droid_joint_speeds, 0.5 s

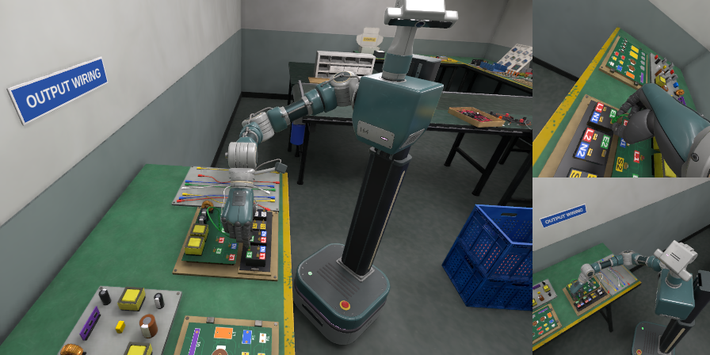R joints 62 28 -61 85 66 -61 7, 620 21 881, -5 13 -99, 73 68 5, 4, tips 15 33 124, 15 60 126, 6 44 75, -10 41 66, -21 39 59. Torso joints 653. Base. Camera 942 457 1425, -55 -64 -54, -78 62 5

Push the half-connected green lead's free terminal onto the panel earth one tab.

[0.00, -0.01, 0.00, 0.01, -0.04, 0.01, 0.04, 1.00, 0.000, 0.008, 0.000, 0.000, -0.010, 0.001, 0.000, 0.000, 0.000, 0.000, 0.000, 0.000, 0.000, 0.000, 0.000, 0.000, 0.000, 0.000, 0.000]
